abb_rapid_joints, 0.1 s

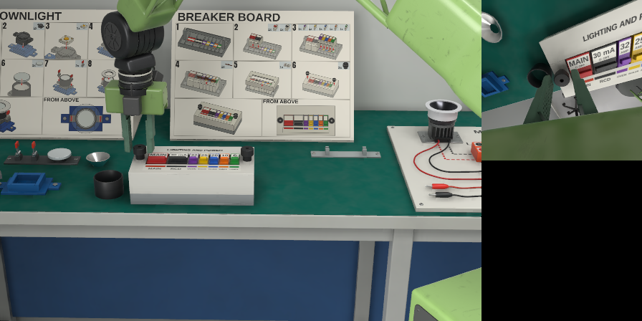R joints -18 57 84 0 40 51, 947 284 80, -1 0 -100, -55 -83 0, 33. Torso joints 736. Base. Camera -426 755 744, 81 -41 -43, -45 -89 0
MoveAbsJ [-17.7,57.0,83.5,0.4,39.7,51.0], vmax, fine, tool0;
g_MoveTo 33.2;
Set_torso [736.3];
Set_base [0.0,0.0,0.0];

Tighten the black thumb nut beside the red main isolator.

MoveAbsJ [-17.7,57.1,83.3,0.2,39.9,30.7], vmax, fine, tool0;
Set_base [-0.1,-0.1,0.0];
